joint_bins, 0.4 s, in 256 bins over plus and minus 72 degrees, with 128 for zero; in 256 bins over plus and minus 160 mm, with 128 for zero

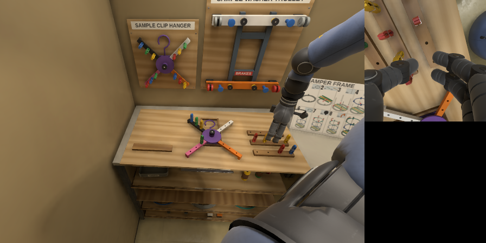R joints 0 129 -43 124 -36 14 -4, 376 -716 957, -4 4 -100, -48 88 5, 20, tips 0 -22 177, 15 20 178, -15 21 178. Torso joints 721. Base. Head -32 41. Camera 135 -68 1544, 63 -39 -67, -53 -85 -1

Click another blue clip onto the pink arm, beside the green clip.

137 130 106 122 137 129 127 35 128 128 128 128 128 128 128 128 128 129 128 128 128 128 128
